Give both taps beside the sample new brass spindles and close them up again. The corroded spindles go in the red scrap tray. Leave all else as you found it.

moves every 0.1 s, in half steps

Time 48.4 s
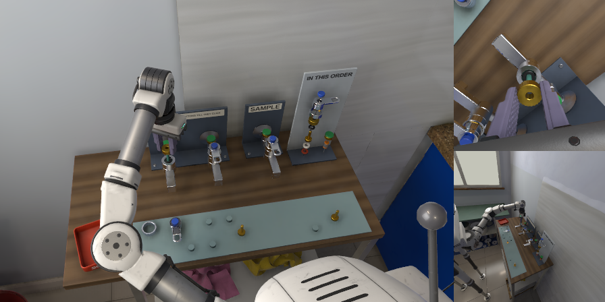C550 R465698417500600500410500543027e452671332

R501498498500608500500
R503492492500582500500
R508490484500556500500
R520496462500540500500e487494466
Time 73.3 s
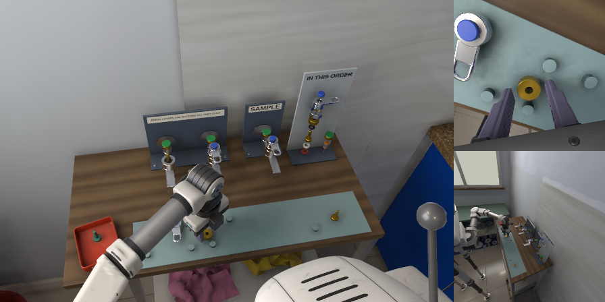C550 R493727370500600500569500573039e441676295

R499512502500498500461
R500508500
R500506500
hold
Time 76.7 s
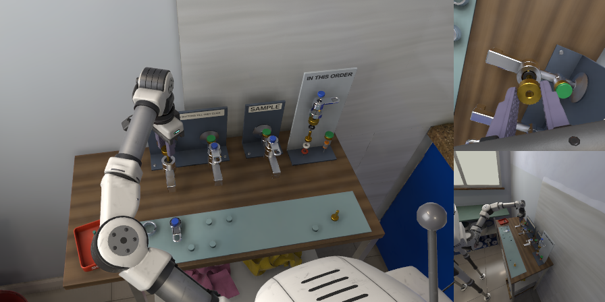C550 R465697417500600500422500563028e455661328

R500500500498388499500e499502502
R500500500500388500500
R502502501500390500500e497506501
R500500500500390500500e499504502
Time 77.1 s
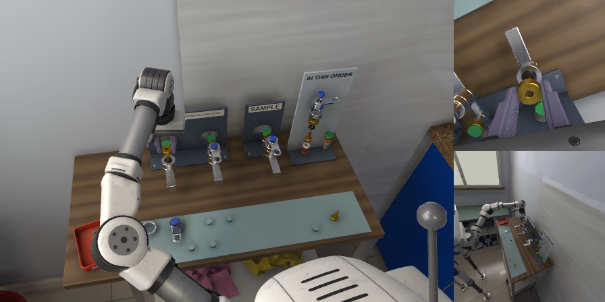C550 R465697417500600500401500488028e455661328

R500500500498390499500
R498498499498388499500e500500500
R501498498500388500500
R500502500500390500500e501498498
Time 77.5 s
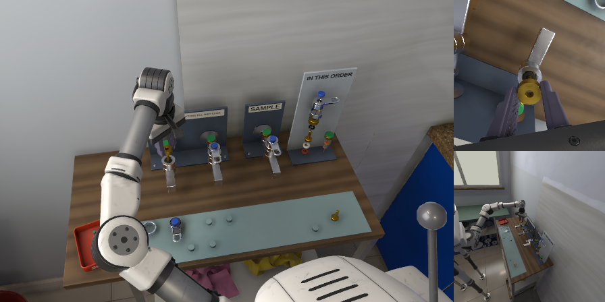C550 R465697417500600500440500420028e455661328

R500500500500390500500e497506501
R502500501498388499500
R500500500498388499500e500500500
R500500500500388500500e500500500
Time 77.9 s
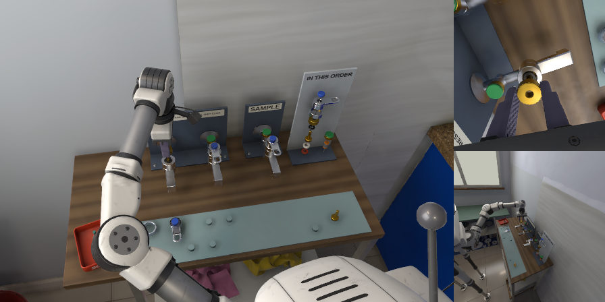C550 R465697417500600500515500401028e456661328

R500500500500390500500
R500500500498390499500e499502502
R500498500498388499500
R500502500498396499500e503494499
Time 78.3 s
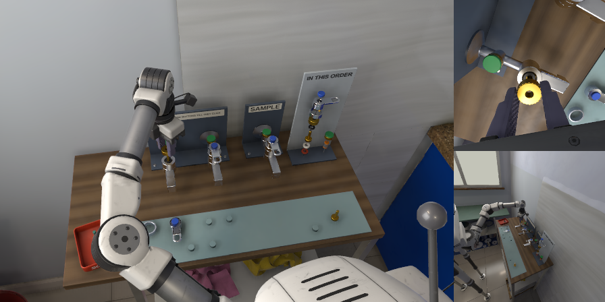C550 R465698417500600500582500442028e456660328

R500508500500434500500
R501514498500474500500
R500516500
R500512500
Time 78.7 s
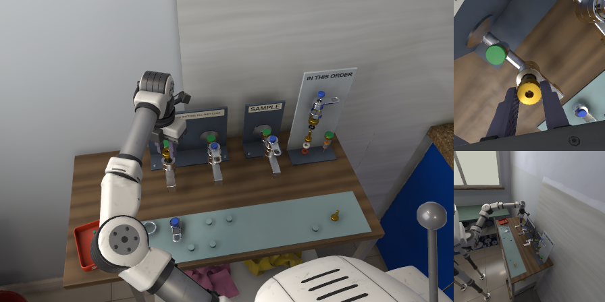C550 R465700417500600500591500460028e456660328

R500506500
R500502500
hold
hold
R500512500
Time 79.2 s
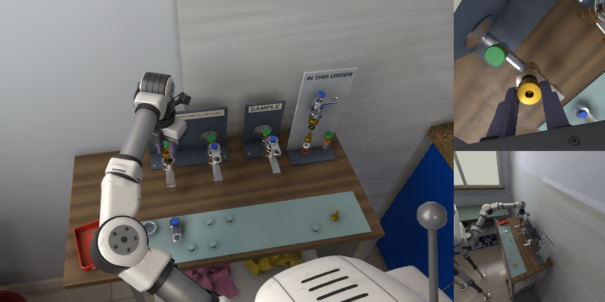C550 R465701417500600500591500459028e455660328

R500522500
R500524500
R500518500500506500500
R500510500502546501500
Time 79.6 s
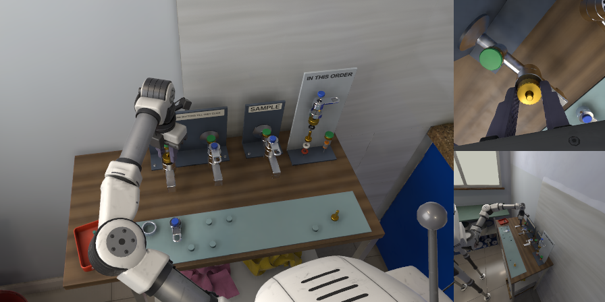C550 R465705417500600500589500455028e454662327

R500504500502588501500
R500504500502612501500
R500504500502618501500
R500504500502618501500
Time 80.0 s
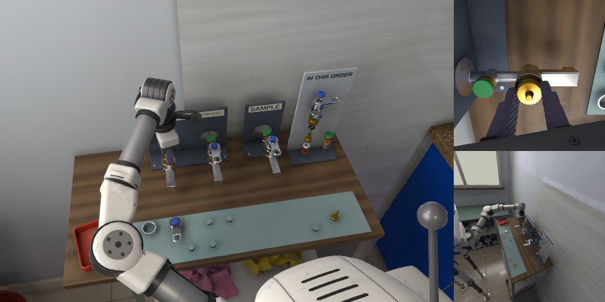C550 R465705417500600499532499405028e453666328

R500504500503616499500
R500504500503618499500
R500504500504618499500
R499502502504618499500
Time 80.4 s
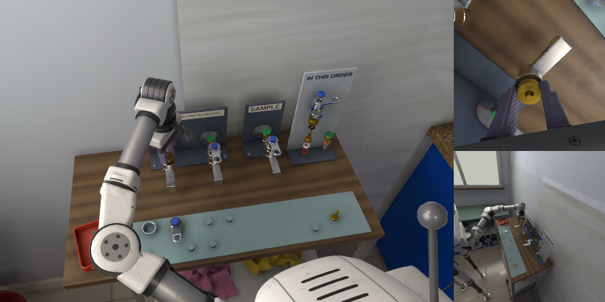C550 R465705417500600499451499413028e451670330

R499502502504618499500e492528506
R499502502504618499500
R499502502503616499500e497504497
R499502502503616499500
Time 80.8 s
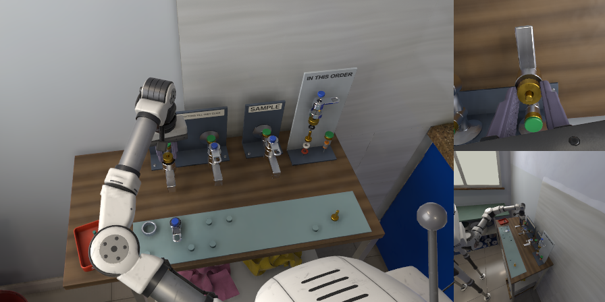C550 R465705417499600499402499478028e451674331

R499502502503616499500
R499502502503616499500e497508497
R500502500503616499500e500492494
R500502500501616498500
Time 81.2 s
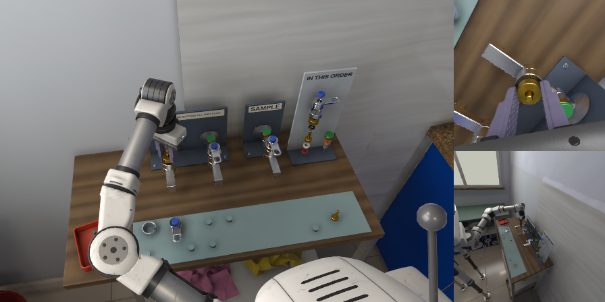C550 R465705417499600500418499558028e450674330

R499502502501616498500
R499502502500616500500e500500500
R500502500500616500500e501490496
R500502500502616501500
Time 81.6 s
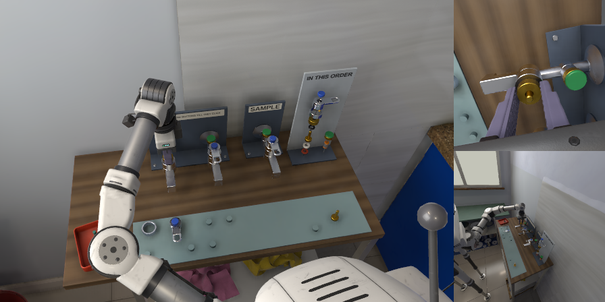C550 R465705417500600500488500599028e450674330

R500502500502616501500
R500502500502616501500e501496498
R500502500502618501500
R500502500502616501500
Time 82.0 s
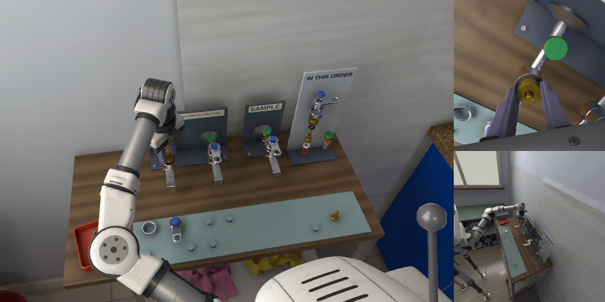C550 R465706417500600500566500575028e450674330

R500502500502616501500
R500502500502616501500
R500502500502610501510
R500502500502570501500
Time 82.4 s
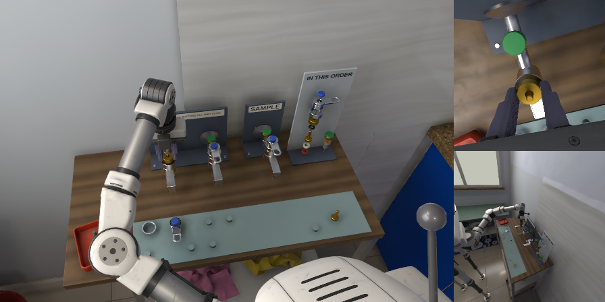C550 R465706417500600500600500507028e450677331

R500502500503528499500
hold
R500502500500500500500
hold
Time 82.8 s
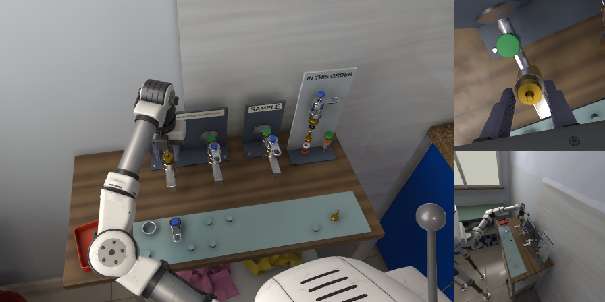C550 R465706417500600500600500501038e450678331

R502500501500492500500
R500500500500452500500
R500500500500410500500e503480492
R500500500500388500500
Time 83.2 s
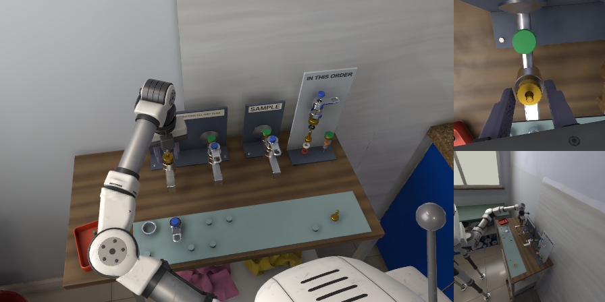C550 R465706417500600500591500543038e450676331

R500500500499384497500
R500500500499384497500
R500500500498384499500
R500500500500384500500
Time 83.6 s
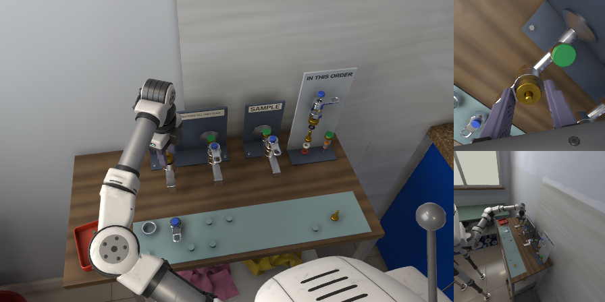C550 R465706417500600500529500596038e451672330

R500500500500384500500
R500500500500384500500
R500500500499384497500
R500500500499384497500
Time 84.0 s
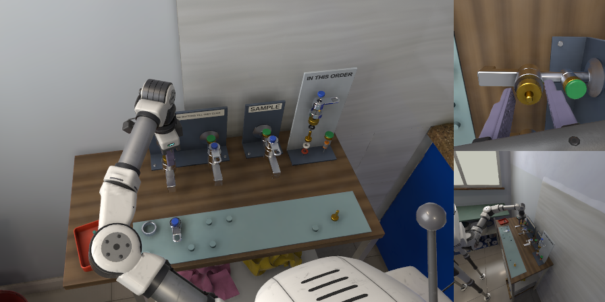C550 R465706417500600500458500591038e452668328

R500500500498384499500
R500500500500384500500
R500500500500384500500e501492496
R500500500498384499500
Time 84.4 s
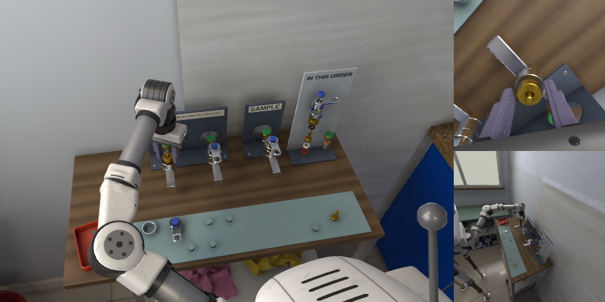C550 R465706417500600500402500519038e453664327

R500502500498384499500e499504502
R500500500500384500500e497506501
R500500500500384500500
R500498500500384500500e500500500
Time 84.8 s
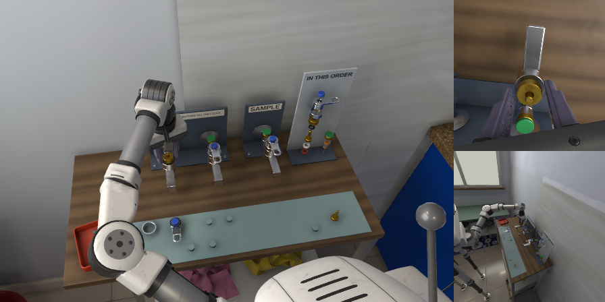C550 R465706417500600500420500440038e453664327

R500500500498384499500
R500502500498384499500e501498498
R500500500500384500500e497504501
R502500501500384500500
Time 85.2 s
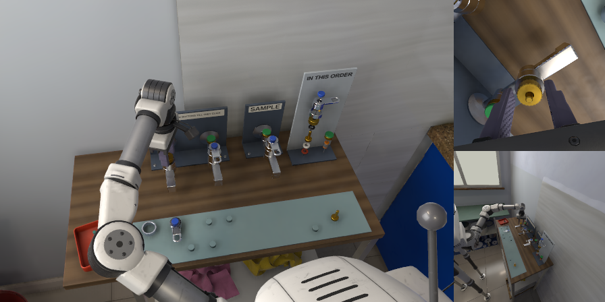C550 R465706417500600500490500400038e453664327

R500500500498384499500e497506501
R500498500498384499500
R500502500498386499500e503492497
R500500500500392500500
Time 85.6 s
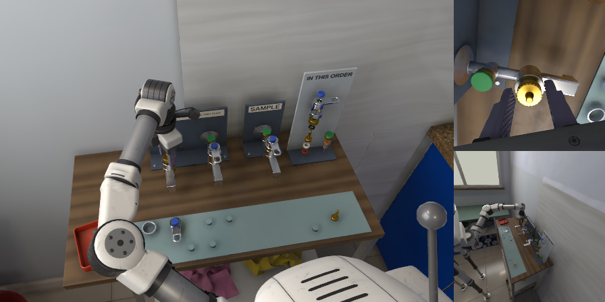C550 R465706417500600500567500425038e454663327

R500500500500404500462
R500500500500434500500
R500500500498464499500
R500500500498486499500
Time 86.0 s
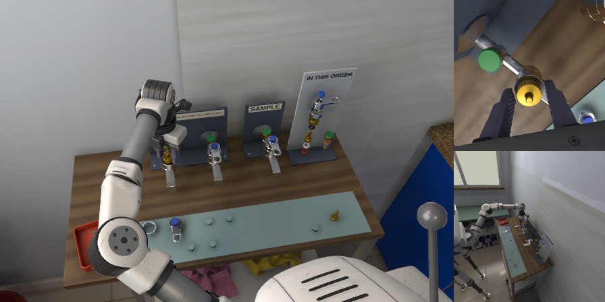C550 R465706417500600500591500459031e455660326

R500500500500496500500
hold
hold
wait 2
R500500500500546500500
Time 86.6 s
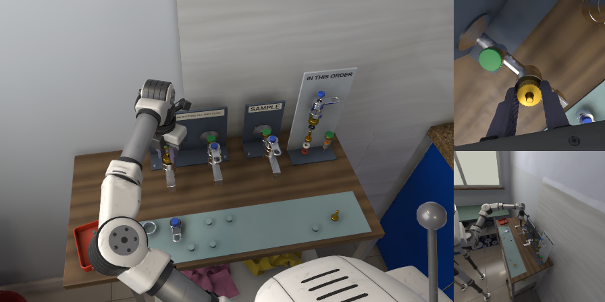C550 R465706417500600500590500457028e455660327

R500500500502592501500
R500500500502614501500
R500498500502616501500
R500498500502616501500
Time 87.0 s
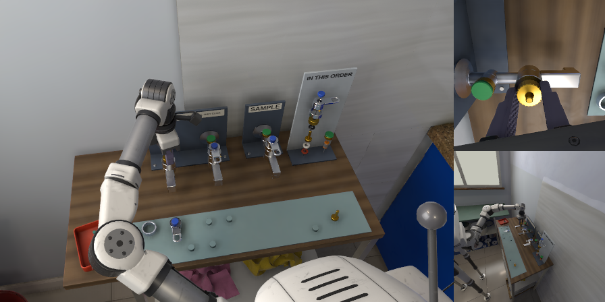C550 R465706417500600499531499405028e453664328

R500498500503616499500
R500498500503616499500
R500498500504616499500
R500498500504616499500
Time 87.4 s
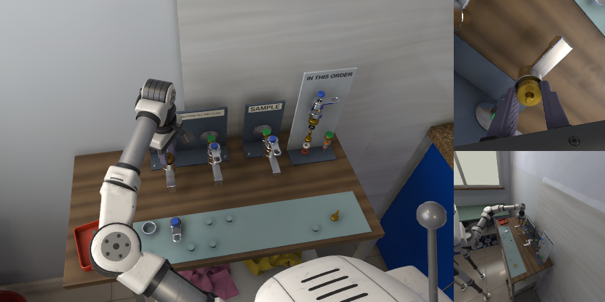C550 R465706417500600499451499413028e452669329

R499498502504616499500
R499498502504616499500
R499498502503616499500e494526506
R499498502503616499500
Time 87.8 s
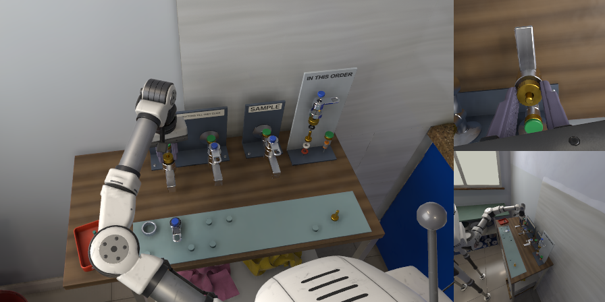C550 R465706417499600499405499468028e451674330

R499498502503616497500e499500497
R499498502503616497500
R499498502503616499500
R501498503503616499500e499500497
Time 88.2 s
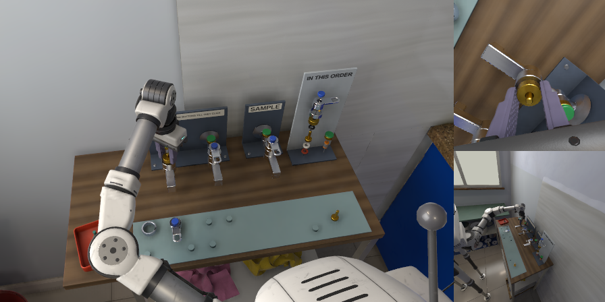C550 R465706417499600500418499558028e450675330

R502498501501616498500e501490496
R502498501501616498500
R500498500501618498500
R502498501501618498500e502496501
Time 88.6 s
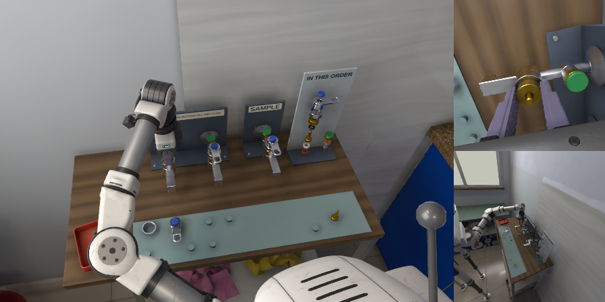C550 R465707417499600500489500599028e450675330

R502498501501616498500
R502498501501616498500
R502498501500616500500e499504502
R502498501502616501500e502488494
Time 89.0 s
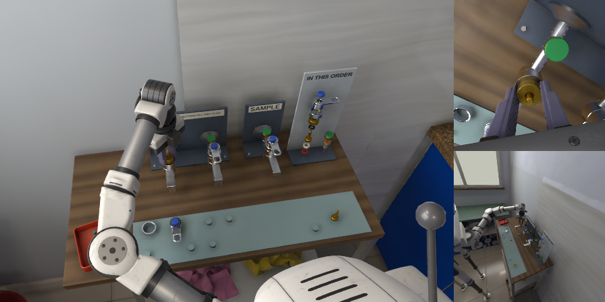C550 R465707417500600500566501575028e450675330

R500498500502616501500
R500498500502616501500
R500498500503608499510
R500498500503570499500
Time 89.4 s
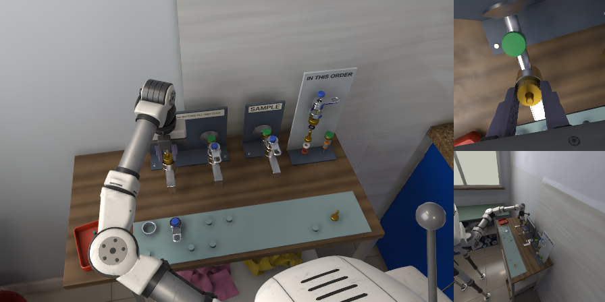C550 R465707417500600499600500507028e450676331

R500498500502528501500
R500498500
R500500500501492498500
R500500500501454498500
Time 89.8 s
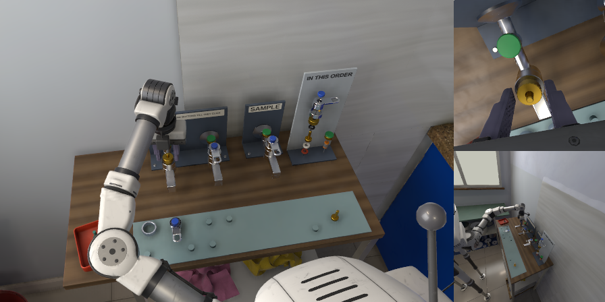C550 R465706417500600500600500507038e450676331

R500500500498412499500
R500500500498388499500
R500502500500384500500
R500502500500384500500e504476489
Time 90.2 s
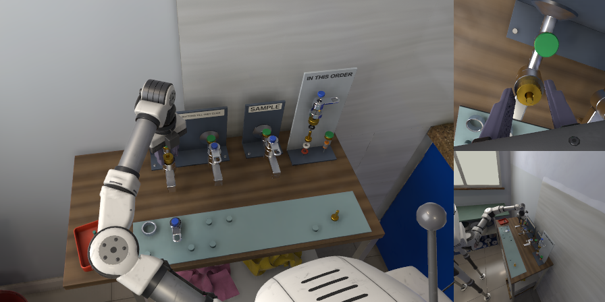C550 R465706417500600500566500575038e450674330

R500500500499384497500
R500500500499384497500
R500500500498384499500
R500500500500384500500
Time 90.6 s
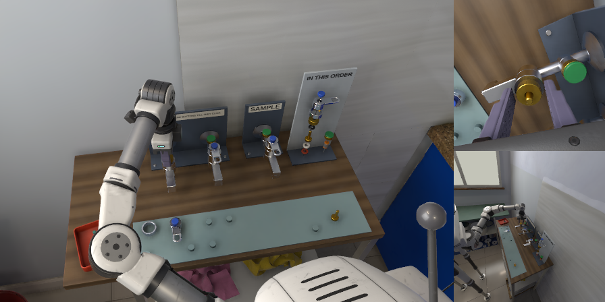C550 R465706417500600500488500599038e452669328

R500500500500384500500
R501500498498384499500
R502500501498384499500e506486496
R502500501500384500500e501496498
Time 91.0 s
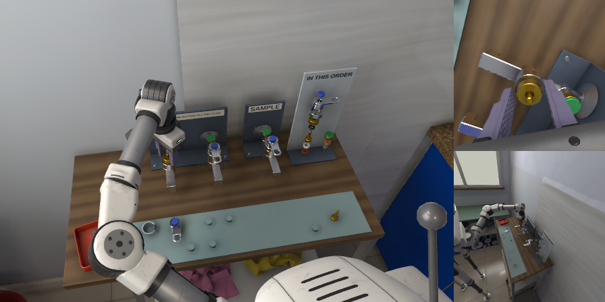C550 R465706417500600500418500558038e453664327

R500500500500384500500
R498500499500384500500e498504499
R500500500498384499500
R500500500499384497500e497506501
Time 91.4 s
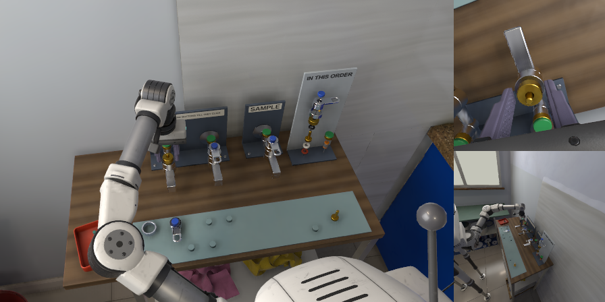C550 R465706417500600500402500478038e453664327

R500498500500384500500e498502499
R500500500500384500500
R500500500498384499500e500500500
R500500500498384499500
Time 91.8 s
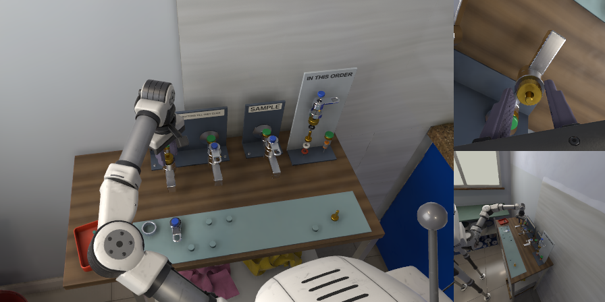C550 R465706417500600500442500419038e453664327

R500502500498384499500e497506501
R500500500500384500500e497506501
R500500500500384500500
R500500500498384499500e501500503
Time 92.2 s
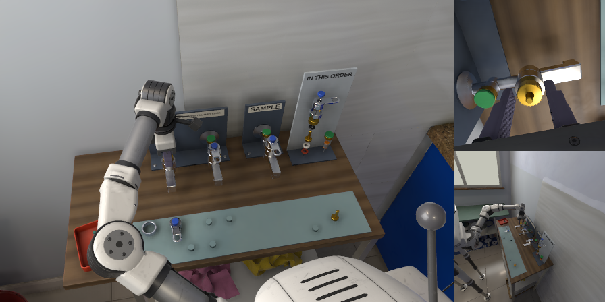C550 R465706417500600500531500405038e453664327

R500498500498384499500e499502502
R500502500498392499500
R500500500498404499462
R501500498500434500500
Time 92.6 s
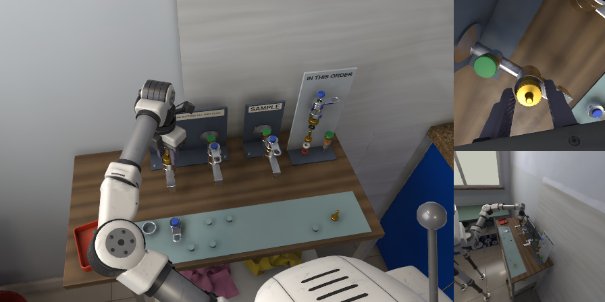C550 R465706417500600500587500450038e454662327

R500500500500464500500
R500500500500486500500
hold
hold
R500500500500500500500
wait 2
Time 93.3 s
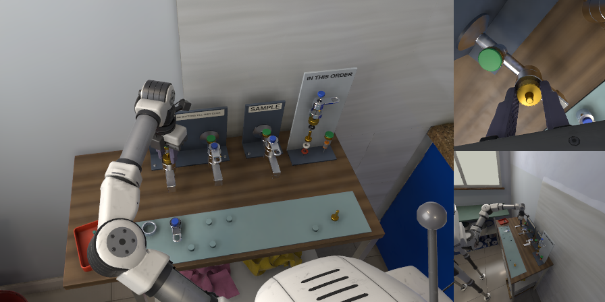C550 R465706417500600500591500459028e454661326

R500500500500546500500
R500500500500592500500
R500500500502614501500
R500500500502616501500
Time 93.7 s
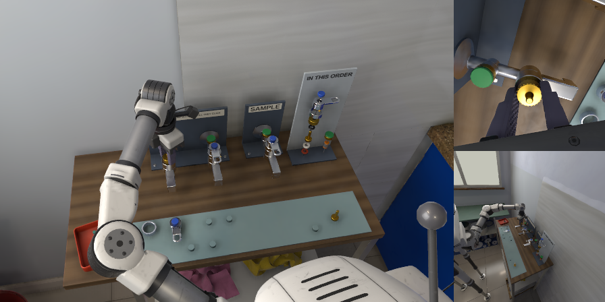C550 R465706417500600500559500419028e453664327

R500498500502616501500
R500498500502616501500
R500498500502616501500
R500498500504616499500e490528505
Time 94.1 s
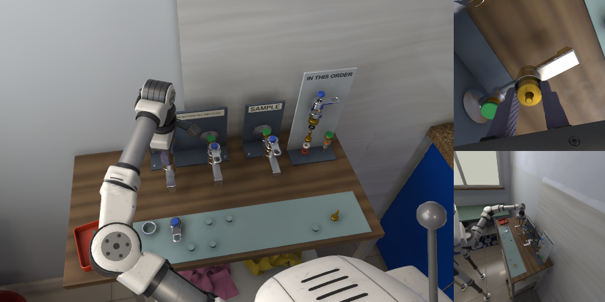C550 R465707417500600499480499402028e452669329

R500498500504616499500
R500498500504616499500
R500498500504616499500
R499498502503616499500
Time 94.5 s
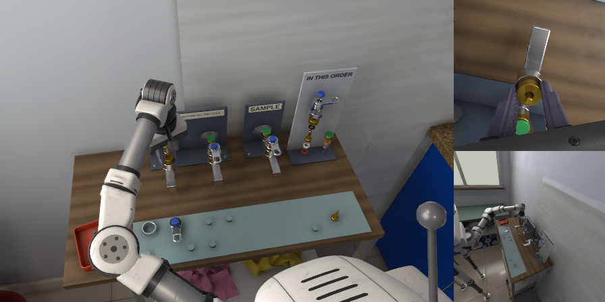C550 R465707417499600499414499449028e450674330

R500498500503616499500e499500497
R500498500503616499500
R500498500503616499500
R500498500503616499500e497506501
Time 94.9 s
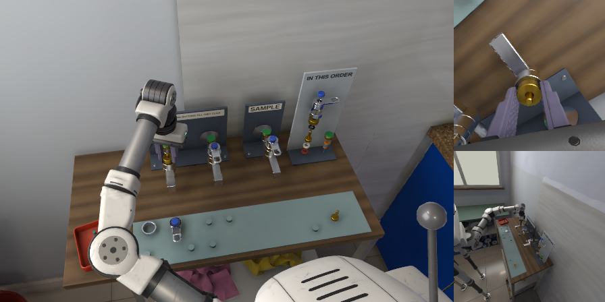C550 R465707417499600499405499530028e450675330

R502498501501616498500e501490496
R500498500501616498500
R500498500501618498500
R500498500501618498500e500500500
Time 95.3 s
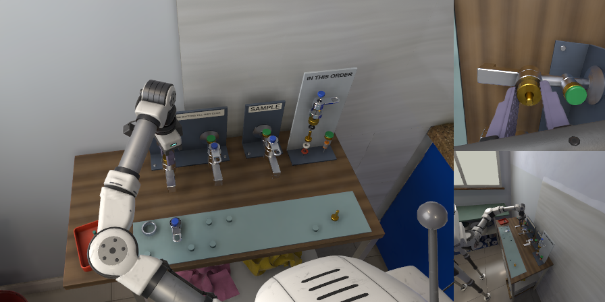C550 R465707417499600500458500591028e450675330

R502498501501616498500e503490497
R500498500501616498500
R500498500503616499500
R500498500502616501500e501494498
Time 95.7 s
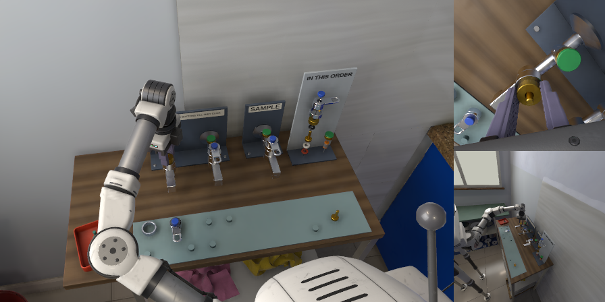C550 R465707417500600500540500592028e450675330

R502498501502616501500
R500498500503616499500
R500498500503616499500
R500498500502608501510
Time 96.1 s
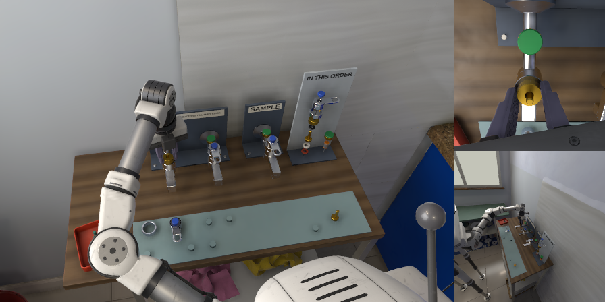C550 R465707417500600499595500532028e450676331

R500498500503570499500
R500498500503528499500
hold
hold
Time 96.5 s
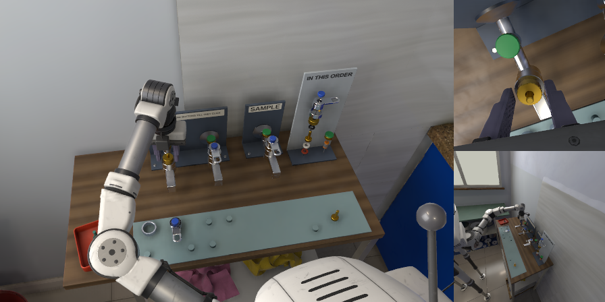C550 R465707417500600500600500502038e450678331

hold
R502500501500492500500
R502500501500454500500e503486499
R500500500498412499500
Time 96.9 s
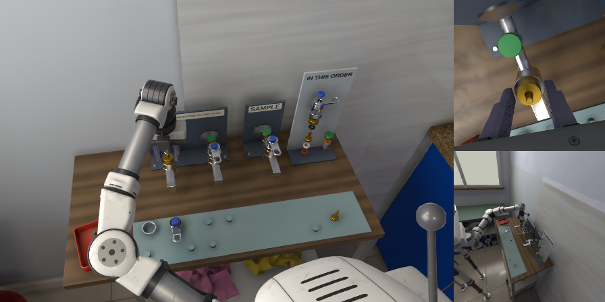C550 R465707417500600500599500514038e450677331

R498500499498388499500
R500500500498384499500
R500500500501384498500
R500500500501384498500
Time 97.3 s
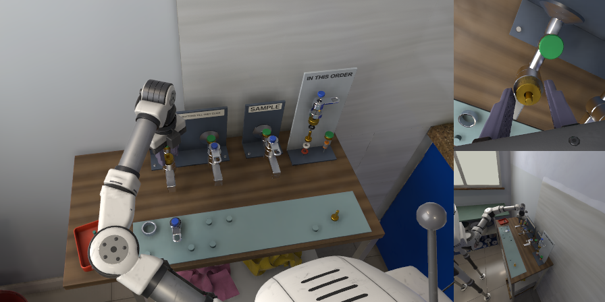C550 R465707417500600500557500582038e450673330

R500500500498384499500
R500500500498384499500
R500500500500384500500
R501500498500384500500
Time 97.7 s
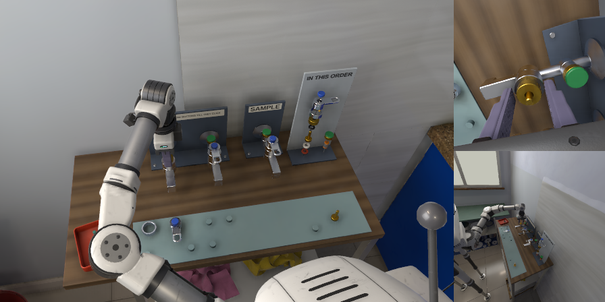C550 R465707417500600500478500597038e452669328

R500500500498384499500
R502500501499384497500
R500500500500384500500e503490497
R500500500500384500500
